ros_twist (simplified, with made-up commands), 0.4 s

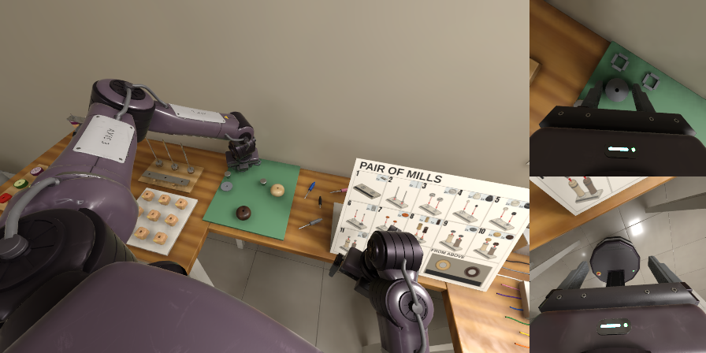R 371 -56 90, 0 0 -100, 0 -100 0, 110. L 584 455 29, 32 32 -89, 70 -71 0, 54. Base. Head 33 49. Camera 121 45 678, 54 36 -76, 55 -84 0

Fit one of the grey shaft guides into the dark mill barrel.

right_twist: {linear: {x: 0.000, y: 0.000, z: 0.000}, angular: {x: 0.00, y: 0.00, z: 0.00}}
right_gripper: {position: 0.110}
left_twist: {linear: {x: 0.000, y: 0.000, z: -0.002}, angular: {x: 0.00, y: 0.00, z: 0.00}}
left_gripper: {position: 0.036}
cmd_vel: {linear: {x: 0.000, y: 0.000}, angular: {z: 0.000}}
head: {pan: 0.00, tilt: 0.00}
